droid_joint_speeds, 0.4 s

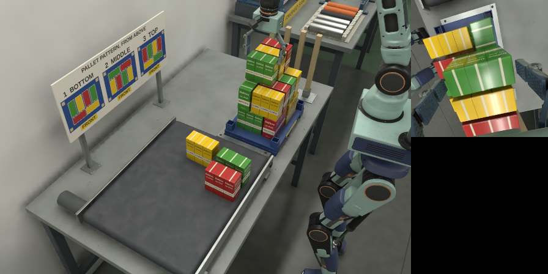R joints 5 16 -2 103 0 61 -91, 483 -58 284, 0 -1 -100, 99 -12 0, 124. Torso joints 424. Base. Camera 174 1191 1065, 29 -66 -69, -91 -41 0

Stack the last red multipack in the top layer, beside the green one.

[-0.18, -0.09, 0.09, -0.06, -0.03, 0.15, 0.28, 0.10, 0.000, 0.000, 0.000, 0.000]
